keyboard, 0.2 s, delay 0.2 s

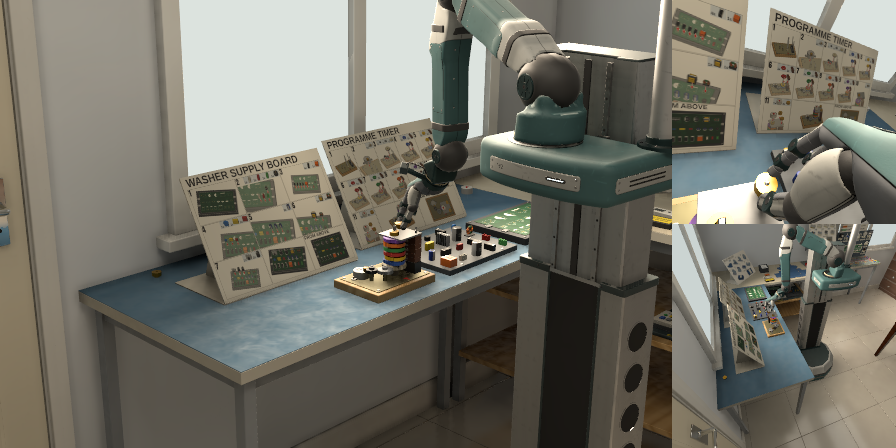R 159 710 2228, -34 94 -2, -4 0 100, 6, tips 19 31 125, 25 61 127, 7 43 74. Base. Camera 1625, 0 31 95, 100 1 0

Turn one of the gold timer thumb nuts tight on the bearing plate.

> z6 thumb 0 -4 -1 index 1 4 0
